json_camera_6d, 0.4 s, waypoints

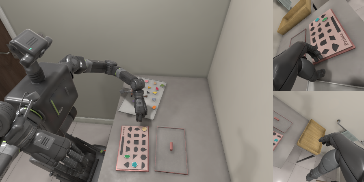R -212 205 548, 4 71 70, 98 11 -17, 96, tips 15 -12 123, 21 106 124, 4 106 125, -13 107 122, -28 104 102. L 14 172 1187, 4 72 69, -12 -69 72, 29, tips 15 -25 124, 24 -68 126, 7 -68 125, -10 -40 66, -21 -39 60. Base. Camera 1019, -4 -71 -70
{"right": {"position": [-0.212, 0.205, 0.548], "rotation": [0.194, -0.694, 0.694, 0.980, 0.107, -0.168], "gripper": 0.096, "thumb": [0.015, -0.012, 0.123], "index": [0.021, 0.106, 0.124], "middle": [0.004, 0.106, 0.125], "ring": [-0.013, 0.107, 0.122], "little": [-0.028, 0.104, 0.102]}, "left": {"position": [0.014, 0.172, 1.187], "rotation": [-0.991, 0.118, -0.058, -0.123, -0.686, 0.717], "gripper": 0.029, "thumb": [0.015, -0.025, 0.124], "index": [0.024, -0.068, 0.126], "middle": [0.007, -0.068, 0.125], "ring": [-0.010, -0.040, 0.066], "little": [-0.021, -0.039, 0.060]}, "base": [0.000, 0.000, 0.000]}

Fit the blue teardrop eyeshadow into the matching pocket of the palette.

{"right": {"position": [-0.212, 0.204, 0.548], "rotation": [0.194, -0.693, 0.694, 0.980, 0.106, -0.169], "gripper": 0.096, "thumb": [0.015, -0.012, 0.123], "index": [0.021, 0.106, 0.124], "middle": [0.004, 0.106, 0.125], "ring": [-0.013, 0.107, 0.122], "little": [-0.028, 0.104, 0.102]}, "left": {"position": [0.048, 0.098, 1.283], "rotation": [-0.980, 0.163, -0.110, -0.192, -0.678, 0.710], "gripper": 0.029, "thumb": [0.015, -0.024, 0.124], "index": [0.024, -0.068, 0.126], "middle": [0.007, -0.068, 0.125], "ring": [-0.010, -0.040, 0.066], "little": [-0.021, -0.040, 0.059]}, "base": [0.000, 0.000, 0.000]}
